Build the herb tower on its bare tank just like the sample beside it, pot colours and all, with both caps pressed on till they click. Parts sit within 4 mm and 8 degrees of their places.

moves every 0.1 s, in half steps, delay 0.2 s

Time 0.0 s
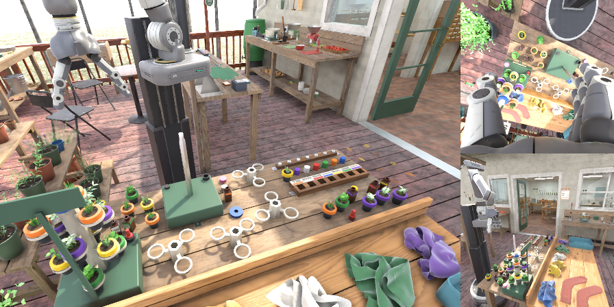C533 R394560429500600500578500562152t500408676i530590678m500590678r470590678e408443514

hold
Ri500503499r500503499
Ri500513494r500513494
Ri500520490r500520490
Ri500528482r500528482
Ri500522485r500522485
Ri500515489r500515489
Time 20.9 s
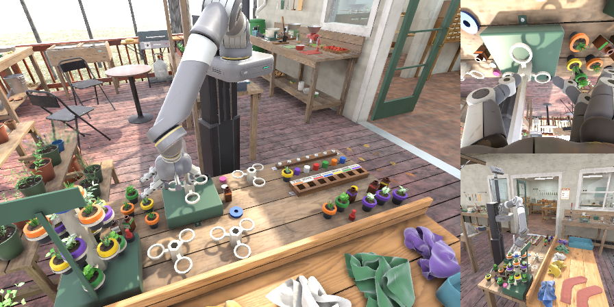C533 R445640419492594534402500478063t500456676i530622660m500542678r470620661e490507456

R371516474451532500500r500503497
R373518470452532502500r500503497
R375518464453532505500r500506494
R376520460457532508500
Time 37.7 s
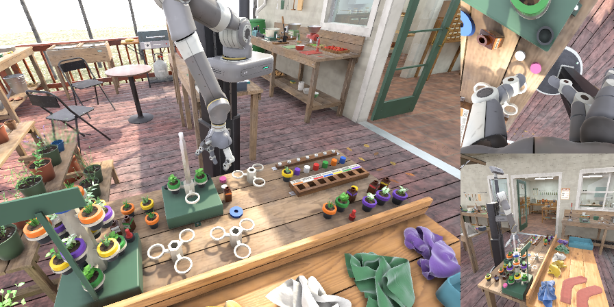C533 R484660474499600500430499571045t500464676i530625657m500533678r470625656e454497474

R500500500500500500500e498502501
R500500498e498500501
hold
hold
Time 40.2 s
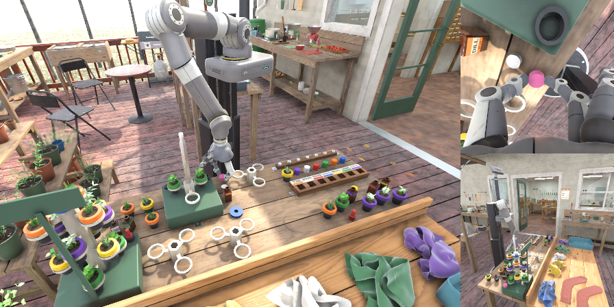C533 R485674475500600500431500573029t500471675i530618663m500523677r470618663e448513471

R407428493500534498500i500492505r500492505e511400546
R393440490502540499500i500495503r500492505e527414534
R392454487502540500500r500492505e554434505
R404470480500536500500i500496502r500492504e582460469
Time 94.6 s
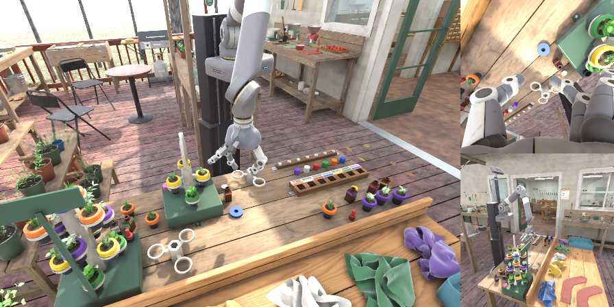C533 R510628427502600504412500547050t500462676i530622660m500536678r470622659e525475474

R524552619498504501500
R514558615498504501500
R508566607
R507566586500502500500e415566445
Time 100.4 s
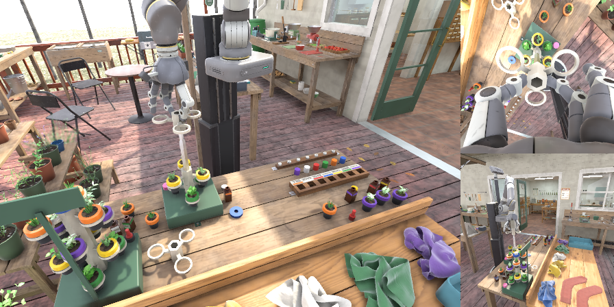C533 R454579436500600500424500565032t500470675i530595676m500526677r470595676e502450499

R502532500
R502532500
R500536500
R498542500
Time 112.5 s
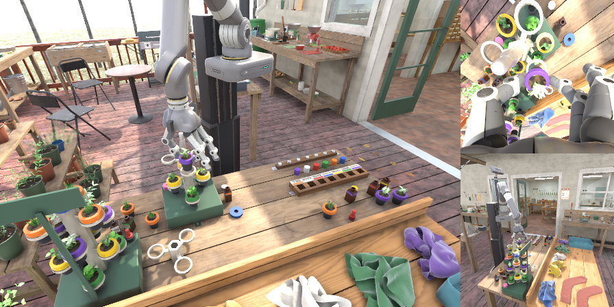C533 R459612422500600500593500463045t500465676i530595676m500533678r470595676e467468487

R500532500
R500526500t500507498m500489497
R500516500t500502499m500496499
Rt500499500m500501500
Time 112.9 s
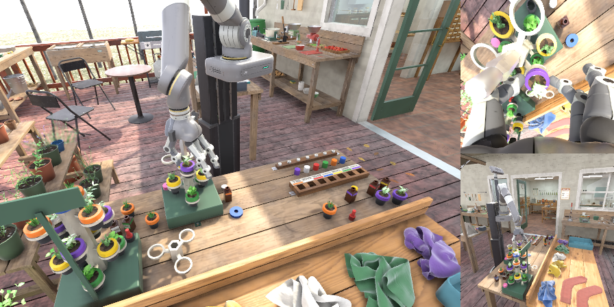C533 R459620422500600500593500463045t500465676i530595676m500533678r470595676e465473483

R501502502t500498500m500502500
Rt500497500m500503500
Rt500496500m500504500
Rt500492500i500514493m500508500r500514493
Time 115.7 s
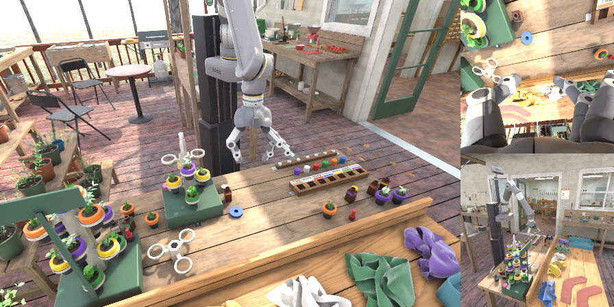C533 R518611417501599487600500509063t500456675i530625657m500542678r470623658e492464482

R624532515490478498500
R624532515490478498500
R624532515492478498500
R622532514492480498500
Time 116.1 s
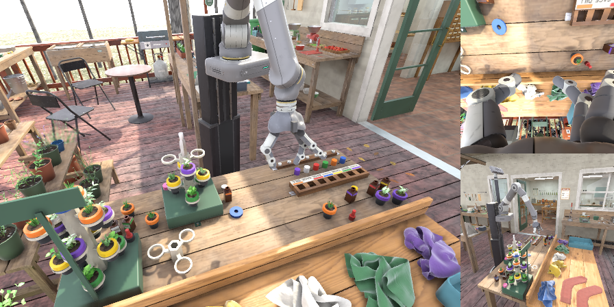C533 R546619420505598481597500525063t500456675i530625657m500542678r470623658e510467478

R622532516491480496500
R624532517491478496500
R624532517491478496500
R622532514491478496500
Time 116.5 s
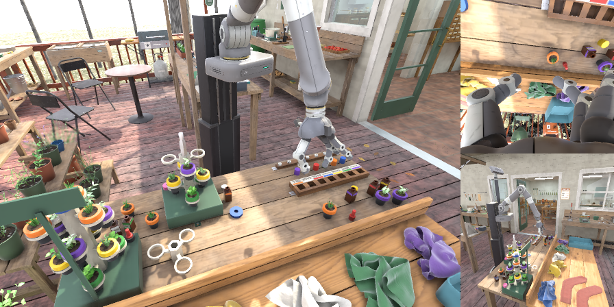C533 R574626424511597476591500541063t500456675i530625657m500542678r470623658e531473478

R622532514493480496500
R622532514493480494500
R622532516491478494500
R622532514491478494500
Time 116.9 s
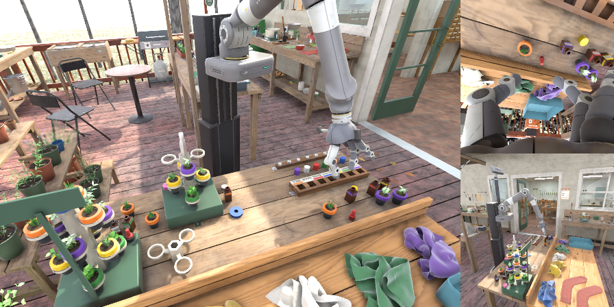C533 R602634428517595473584500555063t500456675i530625657m500542678r470623658e550482481

R624532515493478494500
R622534514494478492500
R621534512494480492500
R621536512492478492500
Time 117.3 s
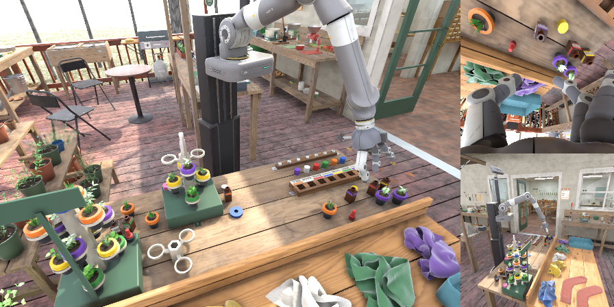C533 R630641432526593472573500568063t500456675i530625657m500542678r470623658e564494483

R616540513494478492500
R609546511496482493500
R585548505496486493500
R555548504495490495500
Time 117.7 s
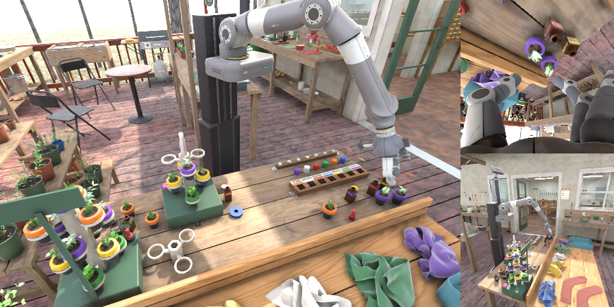C533 R656650435534590473561500579063t500456675i530625657m500542678r470623658e573511483

R527536501497494495500
R507516498
hold
hold
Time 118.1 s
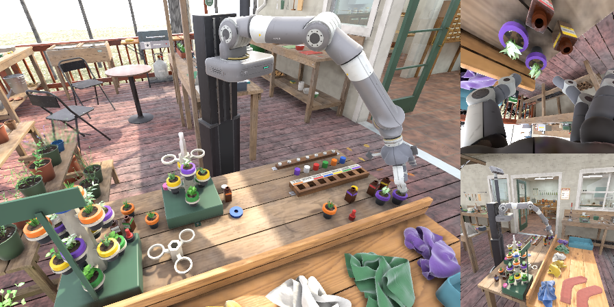C533 R667659437538589474556500583063t500456675i530625657m500542678r470623658e576528484

hold
hold
hold
R499500498
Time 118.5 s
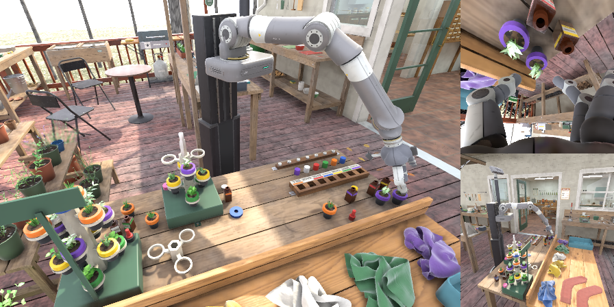C533 R667659436539588474556500583063t500456675i530625657m500542678r470623658e576528484

R499500496
hold
hold
hold
R500522500
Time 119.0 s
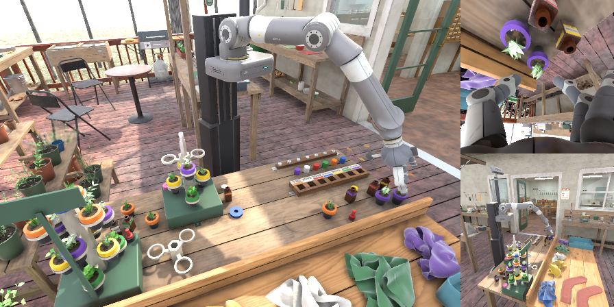C533 R667659436539588474556500583063t500456675i530625657m500542678r470623658e576529483

R499546498
R498552500
R500542500t500504500m500496500r500501499
R500528500m500495500
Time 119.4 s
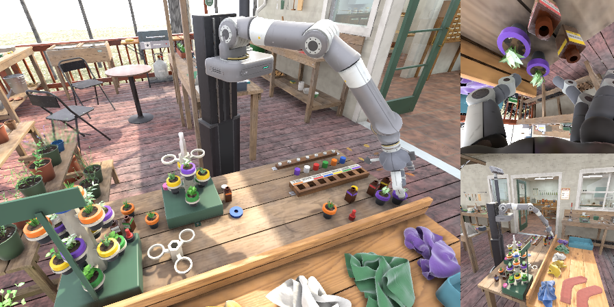C533 R667666436539588474556500583063t500456675i530625657m500542678r470623658e576534483

R500514500t500505500m500495500
R502506500t500504500m500495500r500502498
R500504500t500505500m500495500
Rm500495500
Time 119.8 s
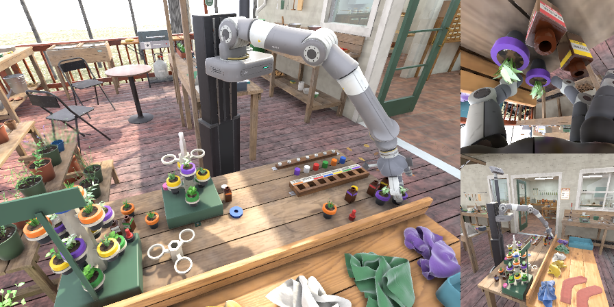C533 R667671436539588474556500583055t500459676i530625657m500538678r470622659e576540484

R500500500t500505500m500495500
Rt500501500m500499500
Rt500503500i500499501m500494499r500502498
Rt500506499i500495504m500489497r500498501
Rt500509498i500492507m500484496r500494505
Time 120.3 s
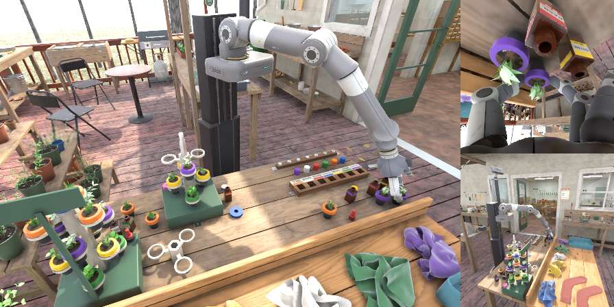C533 R667671436539588474556500583048t500463676i530625657m500534678r470622659e577541484

R500486500i500492506r500492506
R500464500t500511497i500492506m500485496r500494505
R495438505i500492506r500496503
R483424512500498500500t500511498i500492505r500498501
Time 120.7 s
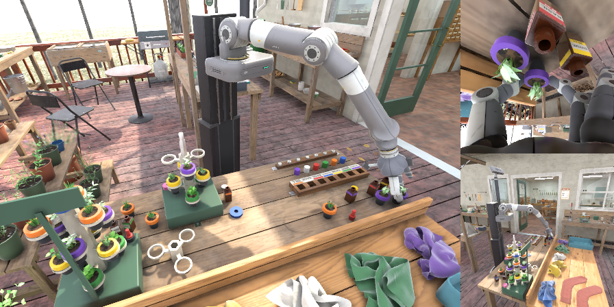C533 R667669436539588474556500583045t500463676i530617664m500532678r470612667e577540484

R467414523500494500500i500492505r500498501
R446414534501492502500i500492505
R428416542501490502500i500492505r500496502
R411424543502488500500i500492504r500495503
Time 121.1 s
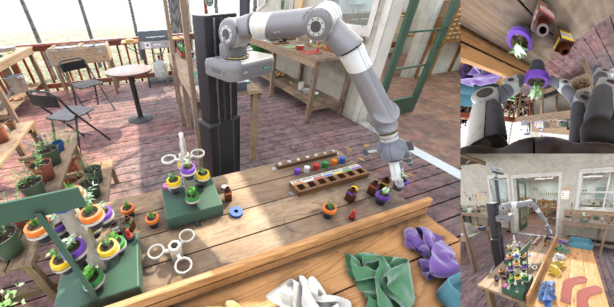C533 R662652439540588475553500585045t500464676i530607670m500532678r470608670e576520485

R399434542502488500500i500495502r500495503
R387444538500490502500i500497501r500495503
R381454532500490502500i500496502
R378462527501490502500
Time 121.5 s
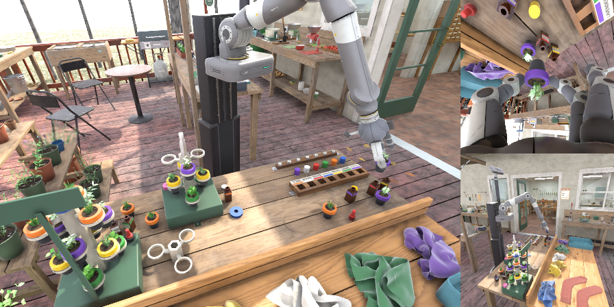C533 R641636448542588478546500589045t500464676i530599675m500532678r470603673e571493491

R373468520501492502500
R370474517502494500500
R370478517502494500500
R369482512501494502500
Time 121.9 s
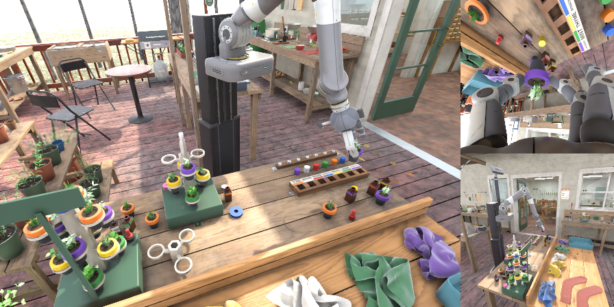C533 R614627453543588481540500592045t500464676i530595676m500532678r470601674e563476498

R369484510501494502500
R369484510500494500500
R369484512500496500500
R371486513502496500500
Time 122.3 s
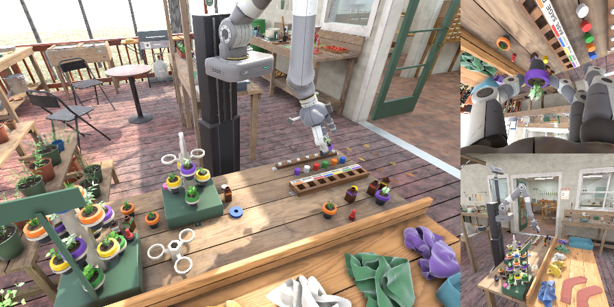C533 R585623456544588483536500593045t500464676i530595676m500532678r470601674e552468496

R371486511502496500500
R371486511
R371486511500498500500
R371486513
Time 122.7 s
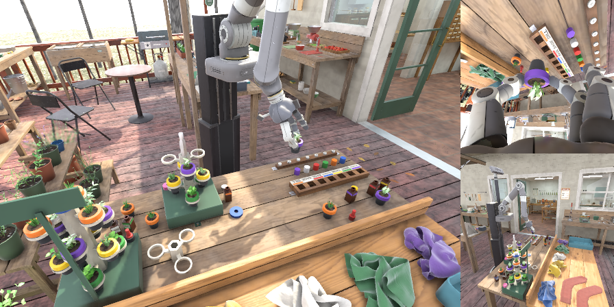C533 R556619458545588484533500594045t500464676i530595676m500532678r470601674e539463492

R371486513501498502500
R371486513e446500484
R371486511
R371486511
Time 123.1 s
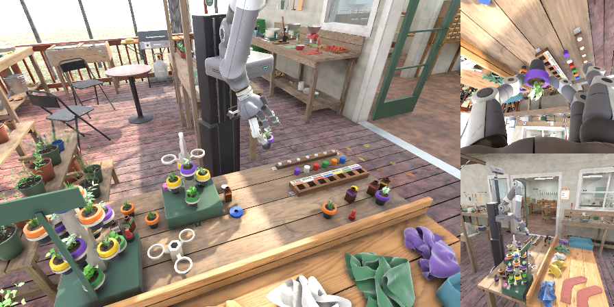C533 R528616461545588485532500595045t500464676i530595676m500532678r470601674e524461488

R369486510500502500500
R371486511500504500500
R372484507500504502500
R372484501500506502500
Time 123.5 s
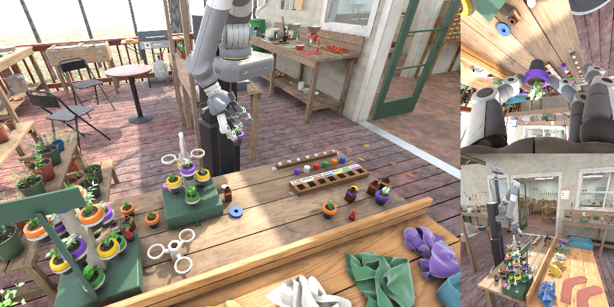C533 R499612463545588484533500594045t500464676i530595676m500532678r470601674e511462484

R373484495502506500500
R374482483502508500500
R376482467500510502500
R385482448500510502500e451530481
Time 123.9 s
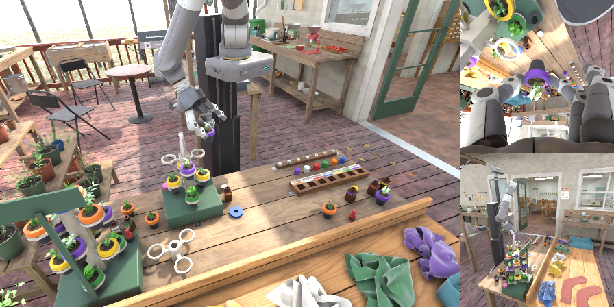C533 R470608462544588483537500593045t500464676i530595676m500532678r470601674e496465480

R397486433500512500500e456536479
R412496422500512500500
R432510427498510501500
R457524450498508501500
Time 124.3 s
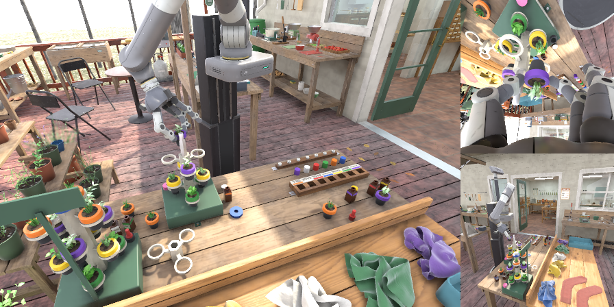C533 R445605450543588480545499590045t500464676i530595676m500532678r470601674e485472476

R480528472
R495516488
hold
hold
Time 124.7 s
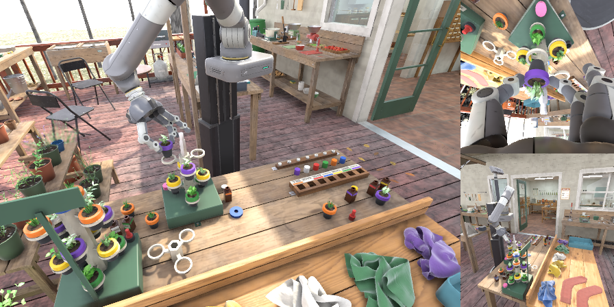C533 R437610440542588478548499588045t500464676i530595676m500532678r470601674e478480472

hold
hold
hold
hold
R501500502
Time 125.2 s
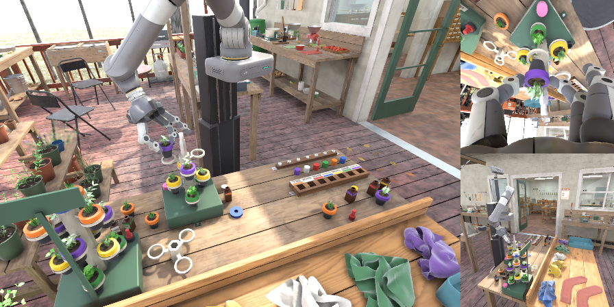C533 R437610440541588477548500587045t500464676i530595676m500532678r470601674e478480472

hold
R502500500
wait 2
R502516500
R502532500
R500538500
R498536500
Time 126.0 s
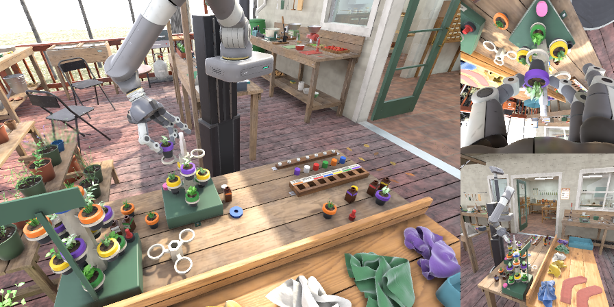C533 R437611440541588477548500588045t500464676i530595676m500532678r470601674e478481471

R500532500
R502528500t500508498m500489498
R500518500t500503499m500496499
Rt500499500m500501500
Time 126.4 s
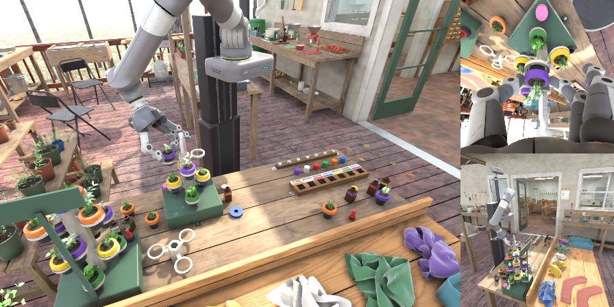C533 R437619440541588477548500588045t500464676i530595676m500532678r470601674e475486468

R500502502t500498500m500502500
Rt500496500m500503500
Rt500495500m500503500
Rt500492500i500514492m500508500r500512493
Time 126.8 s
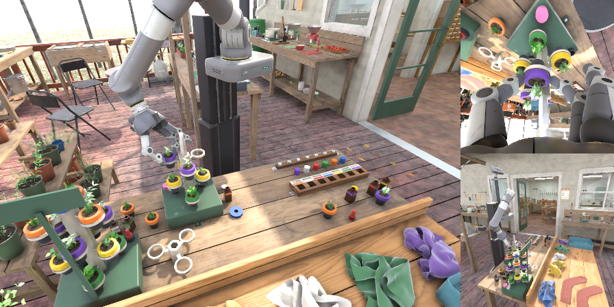C533 R437622440541588477548500588048t500463676i530595676m500534678r470601674e475488468

Rt500495500i500520488r500514491
Ri500521487r500512492
Ri500515490r500506495
R500490500i500511492r500513489
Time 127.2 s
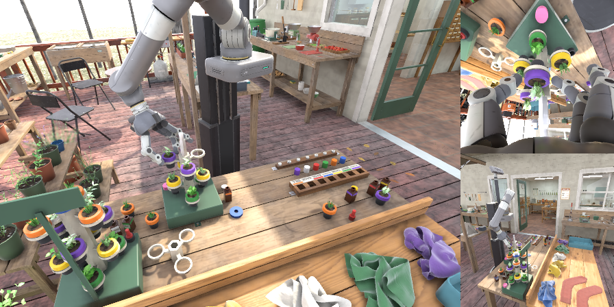C533 R437622440541588477548500587061t500457676i530605671m500540678r470610669e475488468

R500468500i500507494
R502448500i500504496
R507436498r500507494
R524438494502498500500r500503497
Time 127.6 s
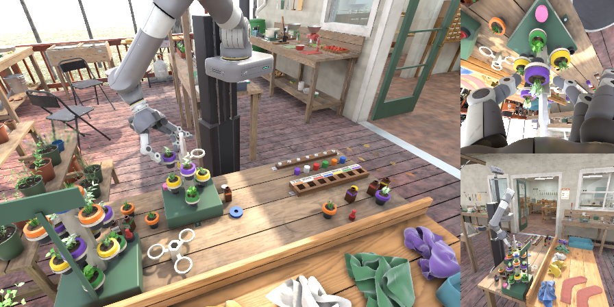C533 R437619440541588477548500587063t500456676i530623659m500542678r470617663e475486469

R559452488503496503500i500503497r500505496
R594470480503496505500i500503497r500505496
R617488476502498507500i500503497r500505496
R628502477504500507500i500503497
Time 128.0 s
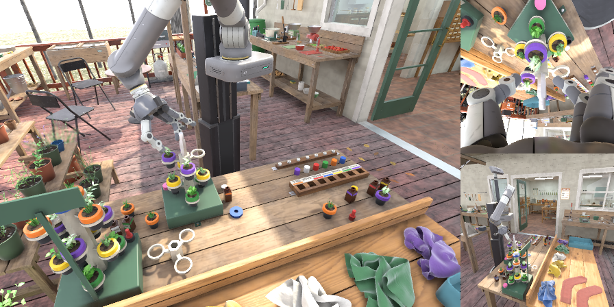C533 R443606439540589478548500588063t500456676i530619662m500542678r470620661e484476473

R629510479505504505500i500504497
R629516481505510505500
R629520481503512505500
R630522483503514505500i500505496r500502498
